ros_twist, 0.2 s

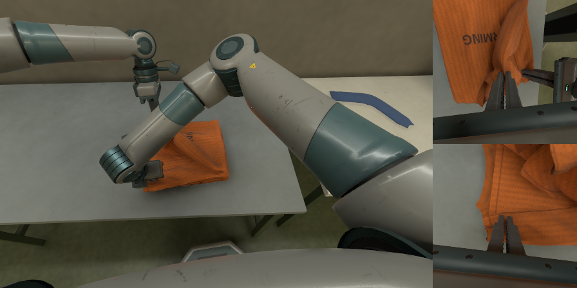R 439 178 859, 30 0 -95, 2 -100 0, 6. L 563 125 983, -34 0 -94, -94 -2 34, 5. Base. Head -8 55. Camera 128 -8 1484, 56 -8 -82, -14 -99 0

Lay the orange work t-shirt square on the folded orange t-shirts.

right_twist: {linear: {x: 0.029, y: -0.004, z: 0.001}, angular: {x: 0.00, y: 0.00, z: 0.00}}
right_gripper: {position: 0.008}
left_twist: {linear: {x: 0.000, y: 0.000, z: 0.000}, angular: {x: 0.00, y: 0.00, z: 0.00}}
left_gripper: {position: 0.003}
cmd_vel: {linear: {x: 0.000, y: 0.000}, angular: {z: 0.00}}
head: {pan: 0.00, tilt: 0.00}
